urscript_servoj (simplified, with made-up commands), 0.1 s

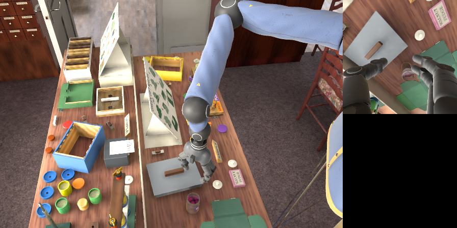R joints 84 17 -112 110 -70 -12 11, 565 25 925, 0 0 -100, -99 17 0, 63, tips 0 -43 176, 15 42 178, -15 42 178. Torso joints 884. Base. Camera 407 687 1956, 26 -65 -72, -93 -37 0
servoj([1.4694, 0.3034, -1.9481, 1.9261, -1.2244, -0.2147, 0.1990])
rq_move(149)
set_thumb([0.000, -0.043, 0.176])
set_index([0.015, 0.042, 0.178])
set_middle([-0.015, 0.042, 0.178])
set_torso([0.884])
set_base([0.000, 0.000, 0.0000])

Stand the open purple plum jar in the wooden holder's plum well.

servoj([1.4897, 0.1986, -1.9816, 1.8945, -1.1906, -0.1968, 0.2953])
set_thumb([0.000, -0.044, 0.176])
